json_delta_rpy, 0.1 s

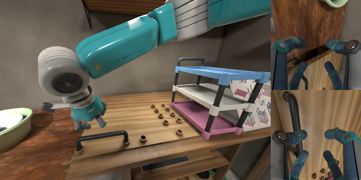R 467 4 141, 49 -10 -87, 49 -79 37, 44, tips 0 -29 123, 29 0 123, 0 29 123, -29 0 123. L 439 331 195, 68 -6 -73, 58 65 49, 50, tips 0 32 123, 31 0 123, 0 -32 124, -32 0 123. Base. Head -21 20. Camera 164 -33 350, 88 -34 -34, -36 -93 0

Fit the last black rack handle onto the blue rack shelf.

{"right": {"position": {"x": -2.5, "y": 9.3, "z": -4.3}}}
